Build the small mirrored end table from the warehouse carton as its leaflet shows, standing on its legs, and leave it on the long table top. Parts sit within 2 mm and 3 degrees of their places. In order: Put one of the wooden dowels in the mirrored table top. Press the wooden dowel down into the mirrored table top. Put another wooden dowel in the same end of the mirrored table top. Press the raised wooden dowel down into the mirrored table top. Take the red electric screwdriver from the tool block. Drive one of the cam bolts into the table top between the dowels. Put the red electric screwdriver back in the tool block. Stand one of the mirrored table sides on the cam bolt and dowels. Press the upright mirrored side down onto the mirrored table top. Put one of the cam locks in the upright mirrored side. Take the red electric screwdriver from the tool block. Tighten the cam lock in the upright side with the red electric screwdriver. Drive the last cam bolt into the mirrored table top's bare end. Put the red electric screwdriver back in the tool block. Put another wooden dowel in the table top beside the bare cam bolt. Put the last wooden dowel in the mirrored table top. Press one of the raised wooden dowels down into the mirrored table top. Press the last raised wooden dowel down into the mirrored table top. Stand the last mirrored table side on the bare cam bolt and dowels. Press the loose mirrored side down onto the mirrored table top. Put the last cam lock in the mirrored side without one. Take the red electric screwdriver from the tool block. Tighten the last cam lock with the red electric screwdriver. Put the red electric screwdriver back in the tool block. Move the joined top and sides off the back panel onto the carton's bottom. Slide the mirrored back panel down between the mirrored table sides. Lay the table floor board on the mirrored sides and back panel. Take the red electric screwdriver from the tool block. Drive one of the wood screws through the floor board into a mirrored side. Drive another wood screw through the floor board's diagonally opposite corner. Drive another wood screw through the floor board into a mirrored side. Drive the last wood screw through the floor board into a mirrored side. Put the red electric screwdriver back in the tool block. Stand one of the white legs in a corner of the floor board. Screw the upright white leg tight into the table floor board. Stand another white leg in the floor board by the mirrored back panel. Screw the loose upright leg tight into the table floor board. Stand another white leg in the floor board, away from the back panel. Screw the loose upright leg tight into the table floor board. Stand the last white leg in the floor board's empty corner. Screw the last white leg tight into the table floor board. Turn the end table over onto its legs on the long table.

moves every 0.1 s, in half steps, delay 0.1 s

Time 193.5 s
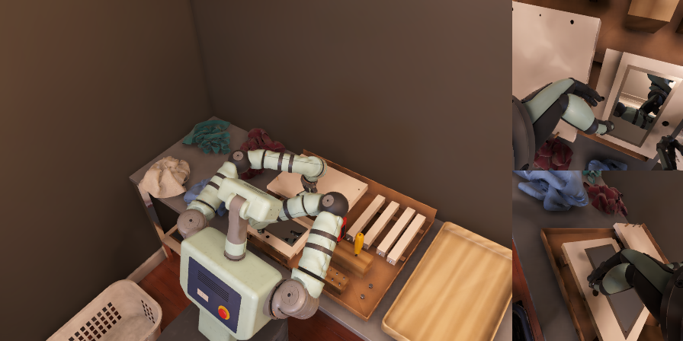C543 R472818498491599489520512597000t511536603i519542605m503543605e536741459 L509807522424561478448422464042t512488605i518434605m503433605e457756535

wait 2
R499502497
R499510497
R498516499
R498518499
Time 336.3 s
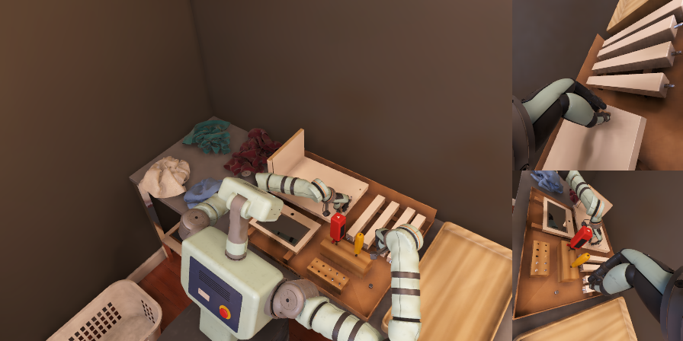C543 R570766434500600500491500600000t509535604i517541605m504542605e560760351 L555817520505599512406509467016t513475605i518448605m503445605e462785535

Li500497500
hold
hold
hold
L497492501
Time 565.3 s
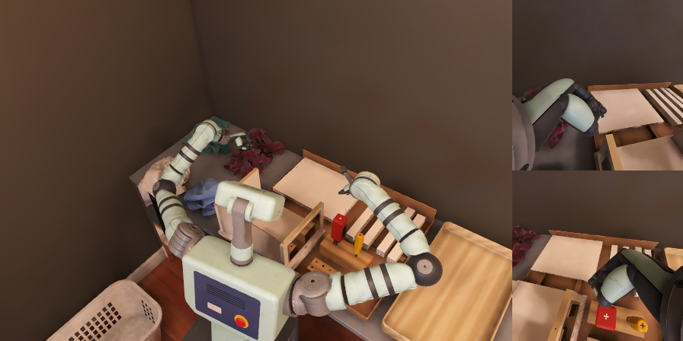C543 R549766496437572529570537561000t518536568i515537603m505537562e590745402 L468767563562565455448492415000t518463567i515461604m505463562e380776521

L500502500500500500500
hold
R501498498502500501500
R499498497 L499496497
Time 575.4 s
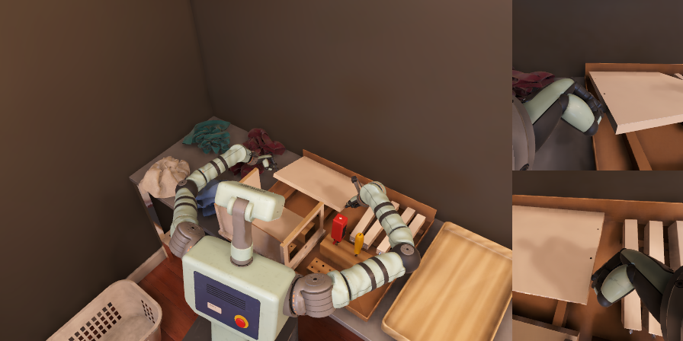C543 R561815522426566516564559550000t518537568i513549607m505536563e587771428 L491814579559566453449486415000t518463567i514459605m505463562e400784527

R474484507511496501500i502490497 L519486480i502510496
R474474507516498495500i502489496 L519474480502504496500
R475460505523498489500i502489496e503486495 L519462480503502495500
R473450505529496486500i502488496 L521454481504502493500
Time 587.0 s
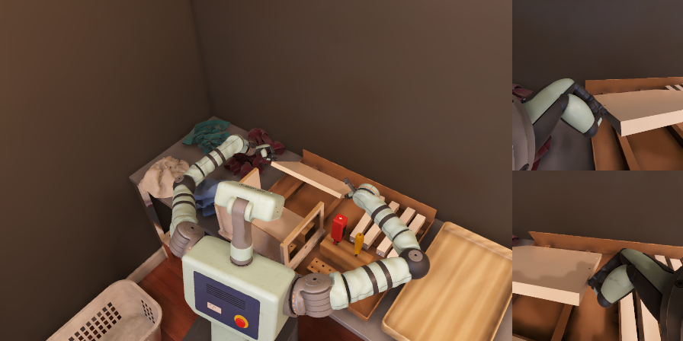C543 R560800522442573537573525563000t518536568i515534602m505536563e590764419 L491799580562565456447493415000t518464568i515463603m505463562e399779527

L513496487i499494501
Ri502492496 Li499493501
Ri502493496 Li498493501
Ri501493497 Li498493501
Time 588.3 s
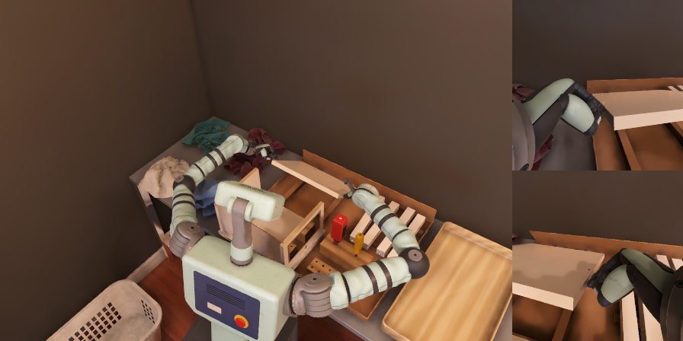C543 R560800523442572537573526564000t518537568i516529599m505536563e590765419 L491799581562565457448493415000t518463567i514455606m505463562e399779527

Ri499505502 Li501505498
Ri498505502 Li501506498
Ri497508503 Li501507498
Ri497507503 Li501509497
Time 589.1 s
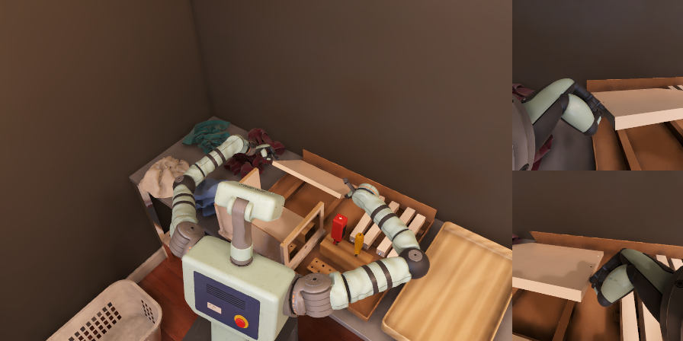C543 R560800523442573537573526563000t518537568i514543605m505536563e590764419 L491799581562566457448493415000t518463567i513453606m505463562e399779527

R484506505497498505500 L512506484i502512496
R482526505492498512500i500494498 L511524483496504498500i502512496
R482548505485498517500 L512546481496504500500i502511496
R491568500479500521500 L501566489496502503500i500503499
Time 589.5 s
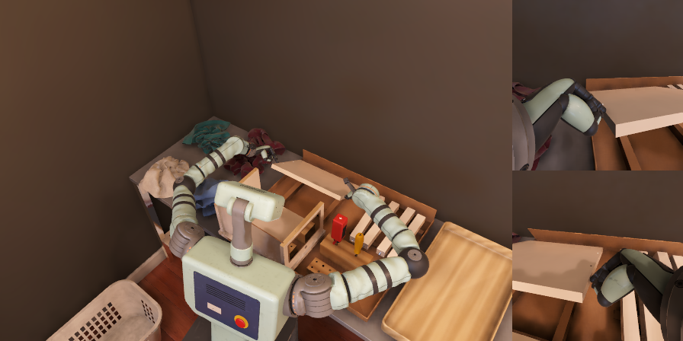C543 R558802523439571535572530563000t518537568i514543605m505536563e590765421 L492801579562565456448492415000t518463567i515462604m505463562e399780527

R497572496476500522500i500499500 L496570494496500504500i500499501
R498568495477500520500i500501500 L495568493496500504500i499496502
R496560494480500517500 L495560493496500503500
R496550494487500513500 L495550493i500498501
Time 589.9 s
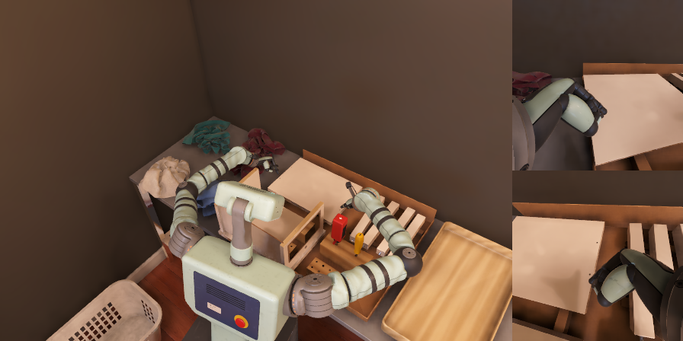C543 R557818523428566522565552556000t518537568i514540605m505536563e588772425 L492817578560565453447488416000t518463567i515463604m505463562e400788526

R496538494492500507500 L496538494499500502500i500498501
R497528496i500501501 L498528495
R497520496 L497518496
R498512495 L497512496
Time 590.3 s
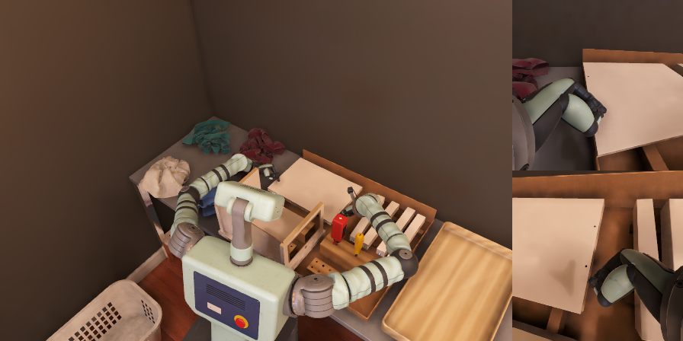C543 R556828522424563518561560552000t518537568i515539604m505536563e587777428 L491827577559565452447486416000t518463567i515460605m505463562e401793525

R503506495 L494512499
R508502493 L489512504
R511500492 L486512506
R508498493 L485510508
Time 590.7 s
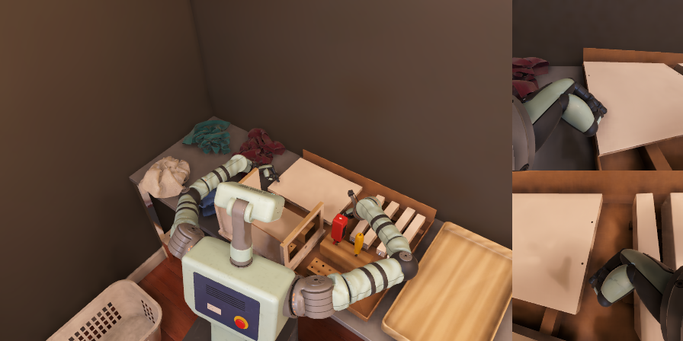C543 R557830520424563518561560552000t518537568i515540604m505536563e587779426 L491827577560565452447487416000t518463567i516463604m505463562e402793524

R504496496 L488510507
L492508503i498495502
R498496499 Li498494502
Li498493502
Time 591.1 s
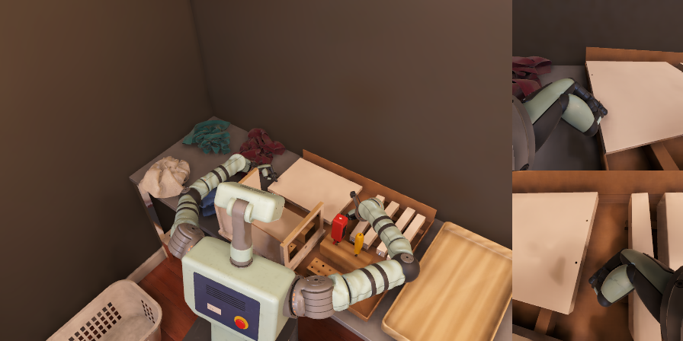C543 R558830519424563518561560552000t518537568i515540604m505536563e588779425 L489828579559565452447487416000t518463567i516465603m505463562e402794524

hold
Li497490504
Li497489504
Li497489504
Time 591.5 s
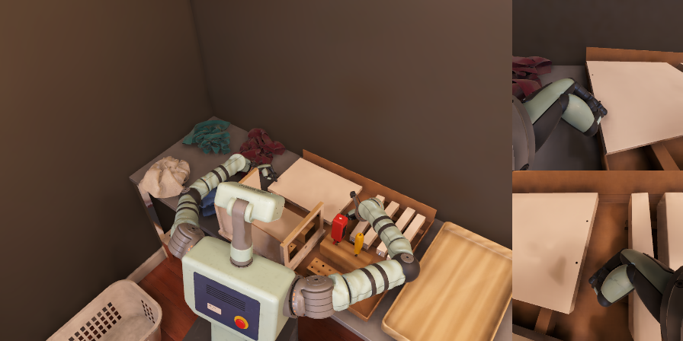C543 R558830519424563518561560552000t518537568i515540604m505536563e588779425 L489828579559565452447486416000t518463567i515465602m505463562e402793524

Li497489504
Li497488504
hold
R498498504 Li497487504
hold
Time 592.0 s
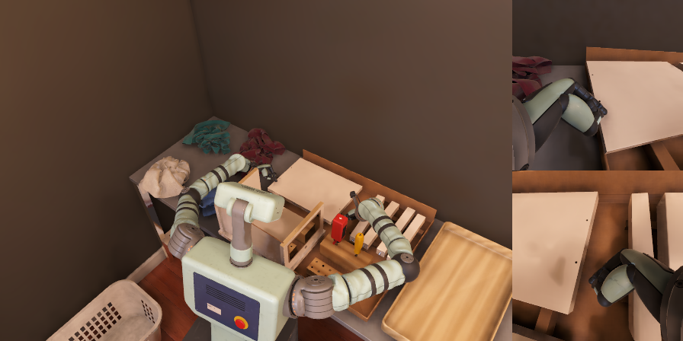C543 R558830519424563518561559552000t518537568i515540604m505536563e588779425 L489828579559565452447486416000t518463567i515464603m505463562e402793524

Li496486504
Li496485504
hold
Li496484504
R498496504497496496500 L498500499e503494504
R497494505493494492500 L501494498i496483503
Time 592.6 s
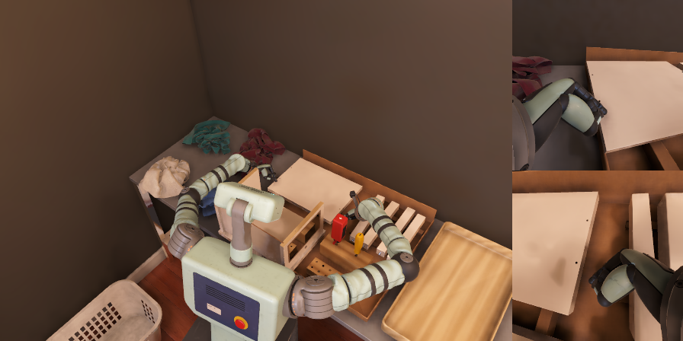C543 R558830519424563518561559552000t518537568i515540604m505536563e588779426 L489828578559565452447486416000t518463567i515463603m505463562e402793524

R495492506490490488500 L501490498503500504500
R493490505489488486500 L502484496505500509500i496486502
R495488506487486485500 L499484497511502519500i497489501
R493488505487486485500 L496486500516504526500i499499500
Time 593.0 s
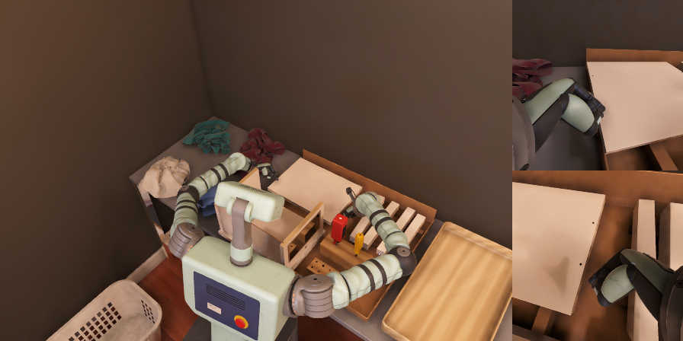C543 R558830521429570508563558552000t518537568i515540604m505536563e586776430 L489826579557567453448486416000t518463567i513453606m505463562e401790525

R494490504491490487500 L495488502517506529500i501507498
R495492502494492490500 L496492500519506529500i501508498
R498496499496496494500 L496492500516504526500i501505499
R498498499 L496492500513504520500i500501500
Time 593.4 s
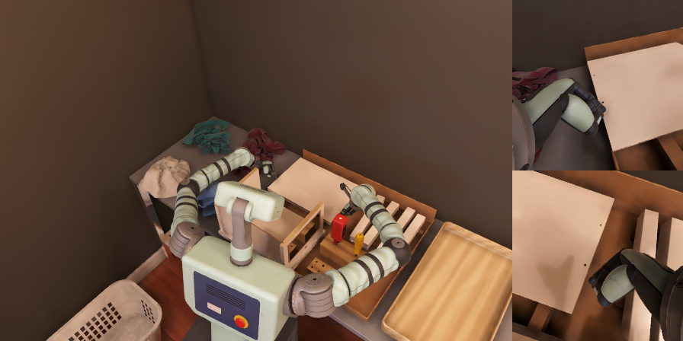C543 R557828522436576496563556553000t518537568i515540604m505536563e583773436 L488825579538585462447486416000t518463567i514460605m505463562e403782528

L496496500508502511500
hold
hold
hold
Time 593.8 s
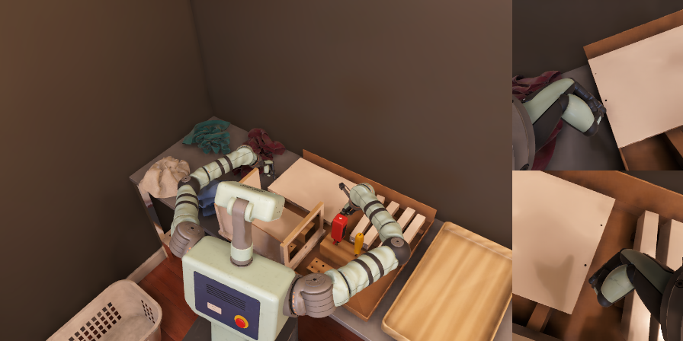C543 R557828522436577496564556553000t518537568i515540604m505536563e583773437 L487825580531589466448486416000t518463567i514460605m505463562e403781528

hold
hold
hold
R500498496 L500498496
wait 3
R497500496 L496500503
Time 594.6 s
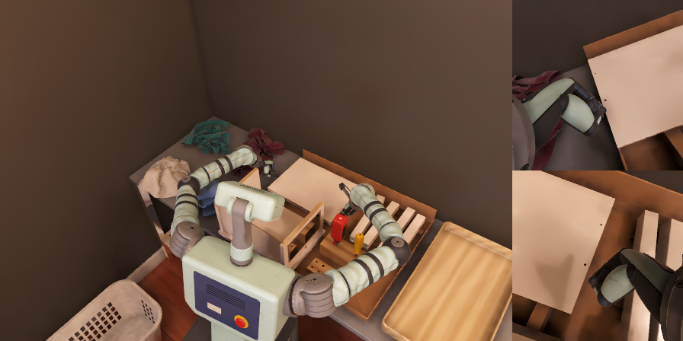C543 R557828522436577496564556553000t518537568i515540604m505536563e583773436 L487825580531588466448486416000t518463567i514460605m505463562e403781528

R497502496 L493504505
R496504498 L493510505
R496504498 L495514502500502500500
R496504498 L498516499
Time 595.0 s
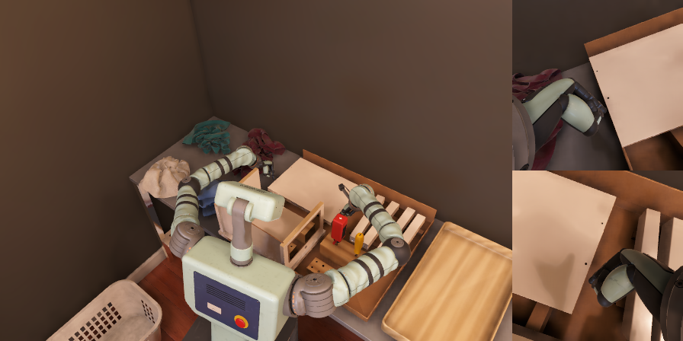C543 R556830522436577496564556553000t518537568i515540604m505536563e583774436 L486828581531588465447486416000t518463567i514460605m505463562e404782528

R496504498 L502516496500500500500
R498504499 L502514496
R498504499 L500510496
hold
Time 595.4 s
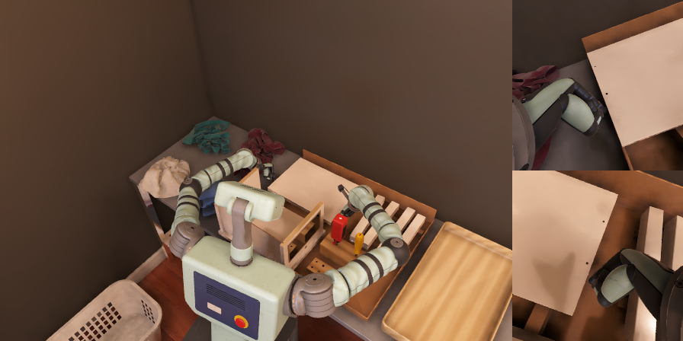C543 R556831522436577496564556553000t518537568i515540604m505536563e583775437 L486831581531588465447486416000t518463567i514460605m505463562e404784527

hold
hold
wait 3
R497498501 L502496496
R495498502 L504496493
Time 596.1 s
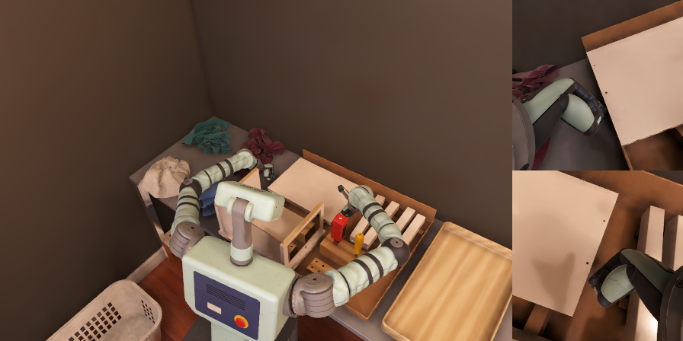C543 R556832522436577496564556553000t518537568i515540604m505536563e583775437 L486831581531588465447486416000t518463567i514460605m505463562e404784527

R492496503 L504496491
R491496505 L504496491
R491496505i500499500 L506496492
R488496505 L510496489
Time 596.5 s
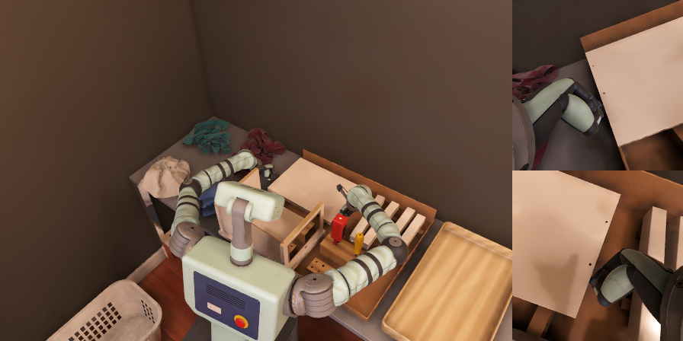C543 R555832523436577496564555553000t518537568i515539604m505536563e582775438 L487831580531588465447486416000t518463567i514459605m505463562e404784527

R487496509 L512498488
R485498508i500501500 L512498488i500503499
R485498508 Li501504499
hold
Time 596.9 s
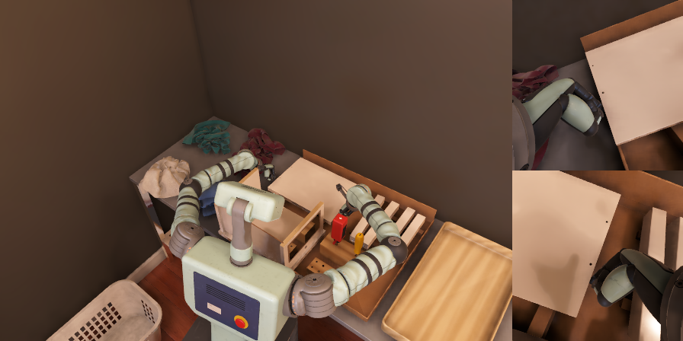C543 R555831523437577496564555553000t518537568i515540604m505536563e582775439 L487831580531589466448486416000t518463567i514457606m505463562e404784527

Ri500502501 Li501505498
L513498487i501506498
hold
Li501508497
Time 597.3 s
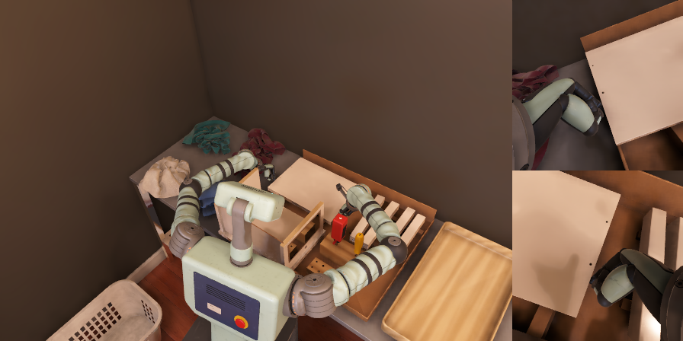C543 R555831523437577496564555553000t518537568i514540605m505536563e581775439 L487831580531589466448486416000t518463567i514456606m505463562e404784527

hold
Ri500501500 Li501506498
Li502509497
L513496487
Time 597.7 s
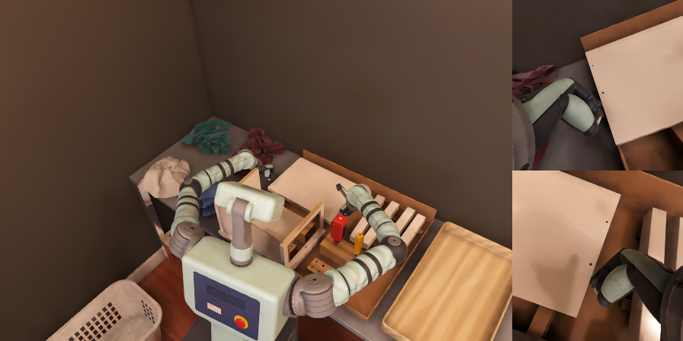C543 R555831523437577496564555553000t518537568i514540604m505536563e581775439 L487831580531589466448486416000t518463567i514456606m505463562e404784527

R483494507
R483488507i500501500 L516488486i502510497
R483478507504500502500i500501500 L515476483
R483462507506500501500i500501500 L514460485i502510496
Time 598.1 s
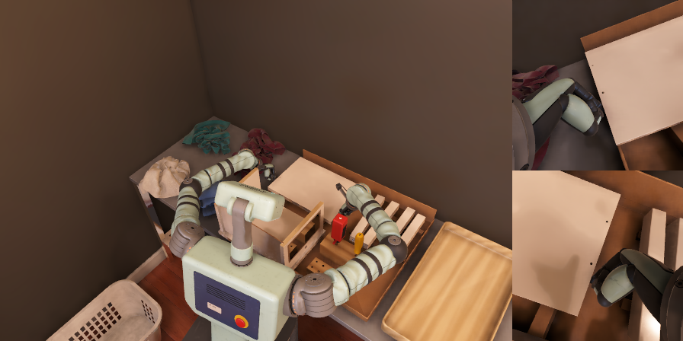C543 R555831524437578496565555553000t518537568i514542605m505536563e582775439 L487830580530589466448485416000t518463567i514458605m505463562e404784528

R482444505510498498500i500498500 L514446485i501508497
R482434505512498495500 L514436485500502496500
R482428505515500492500 L513430487503502495500i501506498e504470504
R482428505518498491500i502489497 L512428488504502491500
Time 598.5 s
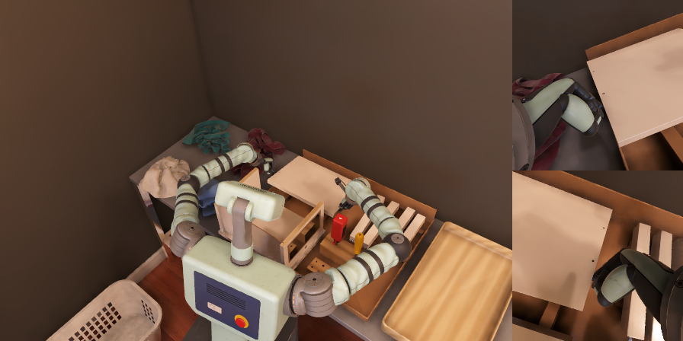C543 R555818524442581502568547556000t518537568i513552607m505536563e583767436 L487818581531589467448487416000t518463567i515461604m505463562e403777528

R485428504519498489500i502486496 L512428488504502491500
R487428505519498489500i503484496e500466496 L513430487506502492500
R485432504518498491500i503483495 L512432488506502492500i501505498
R486434502517498493500i503483495 L512434488504502491500
